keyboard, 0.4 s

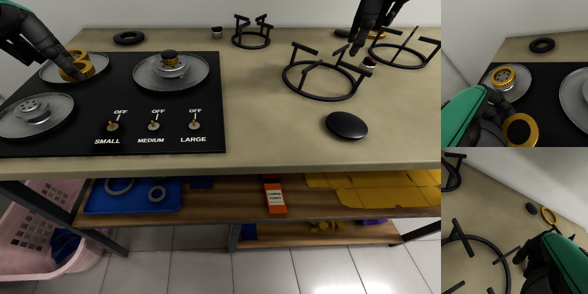R 298 184 456, 0 100 0, 34 0 94, 33, tips 15 13 125, 15 80 126, 6 44 74, -10 40 66, -21 39 60. L -272 187 345, 28 94 21, 61 0 -80, 34, tips 15 -13 124, 15 -78 125, 6 -44 63, -10 -43 56, -22 -41 51. Base. Camera 285, 1 77 64, 100 -1 0

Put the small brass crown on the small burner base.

L> a84 s25 q11 x15
